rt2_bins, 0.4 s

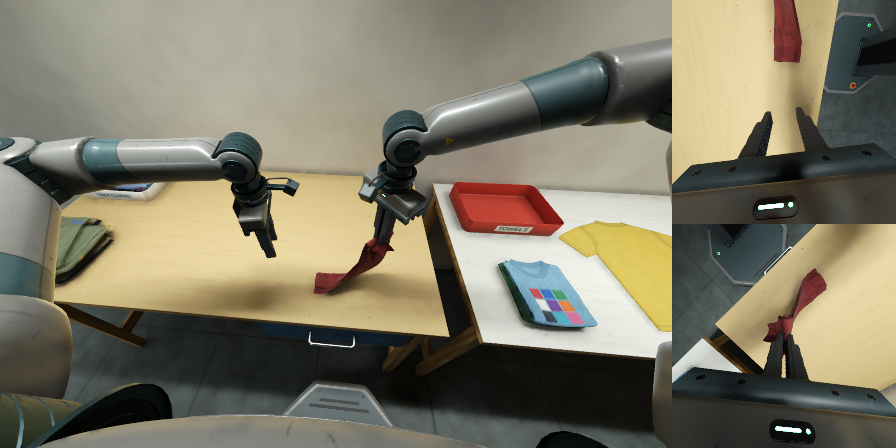R 490 -73 1034, 0 0 -100, 74 67 0, 6. L 471 209 995, 0 -1 -100, -98 -21 0, 44. Base. Head 5 48. Camera 135 8 1473, 66 6 -75, 9 -100 0

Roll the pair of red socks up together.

0 146 119 160 128 129 110 246 128 128 128 128 128 128 167 128 128 128 128 128
